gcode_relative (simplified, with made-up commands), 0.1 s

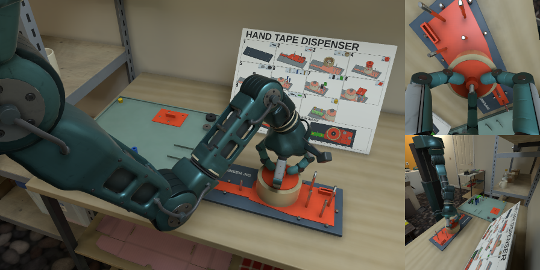R 445 -275 66, -2 -1 -100, -49 87 0, 34, tips 0 -25 136, 22 13 137, -22 13 136. Base. Camera -103 -281 614, 73 27 -63, 33 -94 -1

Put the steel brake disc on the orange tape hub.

G91 G1 X0.7 Y4.0 Z6.8 A0.0 B0.0 C0.0 S35.5
M100 (thumb) 0.0 -1.1 1.0
M100 (middle) -1.2 0.7 -0.3
